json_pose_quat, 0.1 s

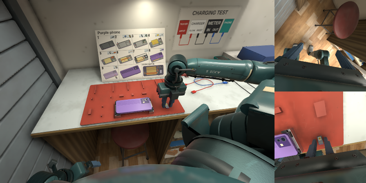R 297 -377 887, -1 0 -100, -47 -88 0, 25. L 325 54 689, 10 -38 -92, 4 -92 38, 110. Base. Head -37 42. Camera 97 -50 1289, 60 -45 -67, -60 -80 0
{"right": {"position": [0.297, -0.377, 0.887], "rotation": [0.000, 0.971, -0.241, -0.004], "gripper": 0.025}, "left": {"position": [0.325, 0.054, 0.689], "rotation": [0.194, 0.980, 0.028, 0.046], "gripper": 0.110}, "base": [0.000, 0.000, 0.000], "head": [-0.639, 0.728]}

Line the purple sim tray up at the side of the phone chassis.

{"right": {"gripper": 0.022}, "head": [-0.638, 0.728]}
